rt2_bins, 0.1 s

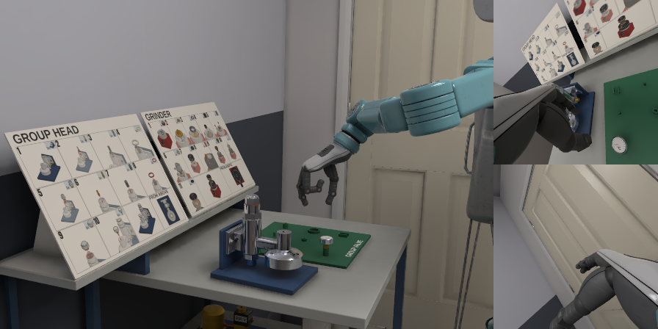R 311 -463 362, 94 33 -1, 32 -89 32, 96, tips 15 -12 123, 21 106 124, 4 106 125. L 378 443 156, 0 0 -100, -61 -79 0, 27, tips 15 -17 124, 15 -76 125, 6 -43 74. Base. Camera -304 1555 485, 62 -76 -19, -78 -63 1

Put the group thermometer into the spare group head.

0 128 128 128 128 128 128 0 128 128 128 128 128 128 128 128 128 126 119 116 129 127 137 183 128 128 128 128 128 128 128 128 128 128 128 128
